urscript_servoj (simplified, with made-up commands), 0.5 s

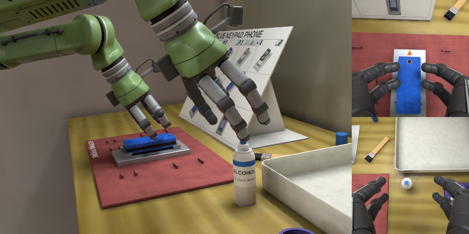R joints 18 -35 78 58 162 86 -129, 541 -316 147, 49 -4 -87, -7 -100 0, 89, tips 18 -53 146, 18 52 146, -18 52 146, -18 -53 147. L joints -33 -17 48 65 10 -84 145, 515 -13 64, 47 -3 -88, -7 -100 0, 34, tips 18 25 131, 18 -25 131, -18 -26 135, -18 29 135. Torso joints 792. Camera 275 -785 275, 34 91 -22, 93 -36 -8
right: servoj([0.3144, -0.6086, 1.3644, 1.0121, 2.8295, 1.5009, -2.2580])
right: rq_move(74)
right: set_thumb([0.018, -0.053, 0.146])
right: set_index([0.018, 0.052, 0.146])
right: set_middle([-0.018, 0.052, 0.146])
right: set_ring([-0.018, -0.053, 0.147])
left: servoj([-0.5714, -0.3053, 0.8395, 1.1362, 0.1776, -1.4687, 2.5282])
left: rq_move(186)
left: set_thumb([0.018, 0.025, 0.131])
left: set_index([0.018, -0.025, 0.131])
left: set_middle([-0.018, -0.026, 0.135])
left: set_ring([-0.018, 0.029, 0.135])
set_torso([0.792])

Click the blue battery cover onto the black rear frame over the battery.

right: servoj([0.3148, -0.6100, 1.3637, 1.0131, 2.8306, 1.4993, -2.2578])
right: set_index([0.018, 0.053, 0.146])
right: set_middle([-0.018, 0.053, 0.146])
right: set_ring([-0.018, -0.053, 0.146])
left: servoj([-0.5726, -0.3098, 0.8401, 1.1409, 0.1737, -1.4662, 2.5293])
left: set_index([0.018, -0.025, 0.130])
left: set_middle([-0.018, -0.026, 0.131])
left: set_ring([-0.018, 0.026, 0.131])
